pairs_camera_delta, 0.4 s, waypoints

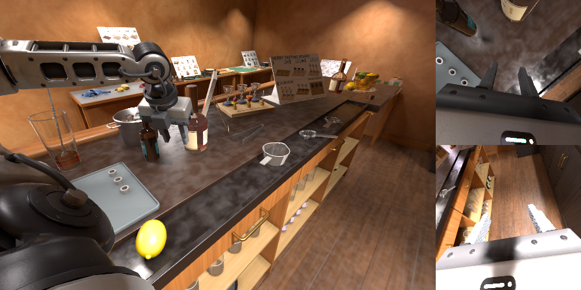R 519 85 124, 55 13 83, 76 32 -56, 76. L -112 -18 520, 6 65 76, 98 10 -16, 42. Base. Head 48 30. Camera 382, 0 -87 -50

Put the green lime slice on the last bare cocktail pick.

R: position x=+0 y=+0 z=+0 | L: position x=+0 y=+0 z=+0 | base forward=-122 left=+0 turn_left=+0.1 | head pan=-0.2 tilt=+0.0
